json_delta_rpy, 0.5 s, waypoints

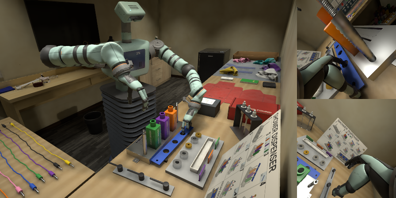R 566 -332 281, 0 1 -100, 100 8 0, 67, tips 13 0 105, 20 79 105, 6 79 106. L 555 -15 20, 0 1 -100, -25 97 1, 45, tips 13 2 105, 20 -74 106, 5 -37 55. Base. Camera 1030 -656 544, -71 58 -40, 65 76 -6

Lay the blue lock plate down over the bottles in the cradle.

{"right": {"position": {"x": -22.0, "y": 75.7, "z": 0.4}, "rotation": {"roll": -0.1, "pitch": 0.0, "yaw": 3.9}, "grip": 0.85, "thumb": {"thumb_x": 0.0, "thumb_y": -0.5, "thumb_z": 0.0}, "index": {"index_x": -0.1, "index_y": 0.3, "index_z": -0.1}, "middle": {"middle_x": 0.0, "middle_y": 0.2, "middle_z": 0.0}}, "left": {"position": {"x": -1.0, "y": -0.2, "z": 9.6}, "rotation": {"roll": 0.0, "pitch": 0.1, "yaw": -0.5}, "grip": 0.38, "thumb": {"thumb_x": 3.0, "thumb_y": -43.0, "thumb_z": -4.0}, "index": {"index_x": -3.1, "index_y": 40.9, "index_z": -11.6}, "middle": {"middle_x": 0.0, "middle_y": -0.5, "middle_z": -2.2}}}
